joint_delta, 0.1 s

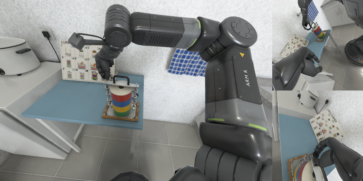R joints 139 40 -107 109 90 -70 60, 505 -123 1047, 0 0 -100, 99 16 0, 19, tips 15 30 124, 23 65 125, 6 64 125, -10 43 56, -22 42 51. L joints 134 74 -90 94 132 -96 -40, 394 338 1102, 0 -1 -100, -25 97 -1, 5, tips 15 -32 124, 15 -62 126, 6 -43 74, -10 -40 66, -22 -39 59. Torso joints 192. Base. Head -31 35. Camera 144 -45 1282, 61 -43 -67, -52 -85 8

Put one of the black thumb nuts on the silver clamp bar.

R497500499502496503503485t501516495i499493498m500491496r500500500l501500501 L500500500500500500500501t500500500i500500500m500500500r500500501l500501500 B500500500
